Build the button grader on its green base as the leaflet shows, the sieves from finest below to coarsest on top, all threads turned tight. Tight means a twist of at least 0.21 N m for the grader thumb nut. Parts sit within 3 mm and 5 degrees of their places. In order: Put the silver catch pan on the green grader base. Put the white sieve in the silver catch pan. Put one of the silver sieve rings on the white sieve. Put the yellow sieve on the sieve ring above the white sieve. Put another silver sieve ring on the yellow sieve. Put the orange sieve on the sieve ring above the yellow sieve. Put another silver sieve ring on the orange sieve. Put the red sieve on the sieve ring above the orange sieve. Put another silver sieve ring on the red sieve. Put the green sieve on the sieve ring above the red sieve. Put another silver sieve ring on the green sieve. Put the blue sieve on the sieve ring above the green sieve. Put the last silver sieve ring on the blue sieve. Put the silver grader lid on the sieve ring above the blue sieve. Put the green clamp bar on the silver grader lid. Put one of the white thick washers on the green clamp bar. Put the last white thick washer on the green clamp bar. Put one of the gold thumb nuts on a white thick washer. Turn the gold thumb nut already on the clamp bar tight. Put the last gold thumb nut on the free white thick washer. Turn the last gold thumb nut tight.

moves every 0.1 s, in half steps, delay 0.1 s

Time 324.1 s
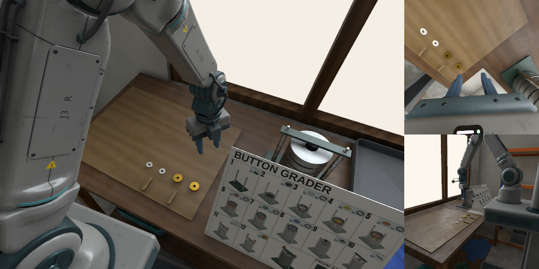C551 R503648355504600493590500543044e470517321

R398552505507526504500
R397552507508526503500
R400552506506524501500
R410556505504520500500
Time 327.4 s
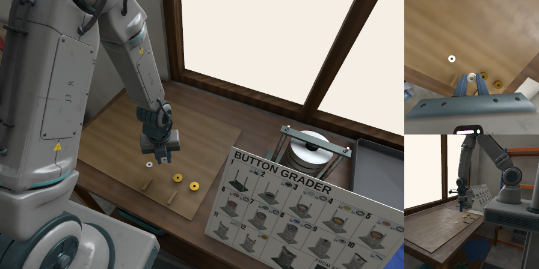C551 R472665356500600501599500514021e462522333

R603448489e533478447
R608454489498496499500e537486455
R610458486498496499500e541492457
R610458486500496500500e539494463
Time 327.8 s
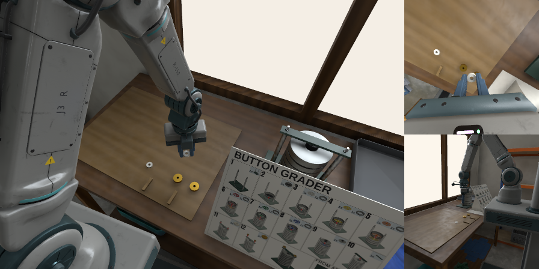C551 R492653354500600500599501517021e469516321

R609458488500496500500e537498467
R609458488501496498500
R610460486501496498500
R610460486500496500500
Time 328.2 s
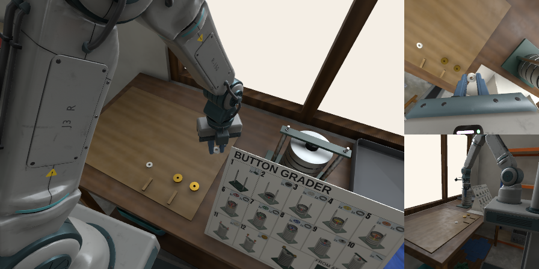C551 R514644352500600500598500520021e477516314

R611460489498496499500
R611460489498496499500
R610462486501496498500
R610462486501496498500
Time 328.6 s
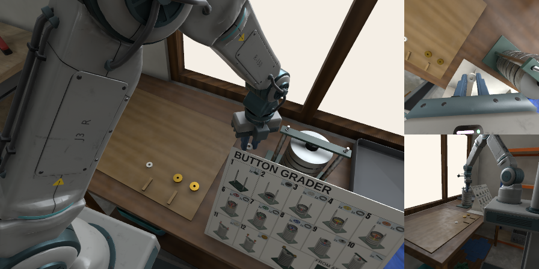C551 R536636350500600499597500523021e485519311

R610464486500496500500
R611464489500496500500
R612466487500496500500
R612468487501496498500
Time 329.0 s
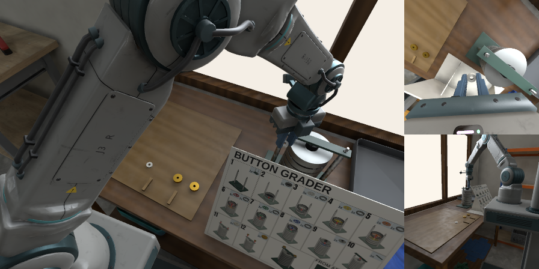C551 R559628347499600500597501525021e495525308

R613470488501494498500
R612472487
R606476488500496500500
R595480491500496500500
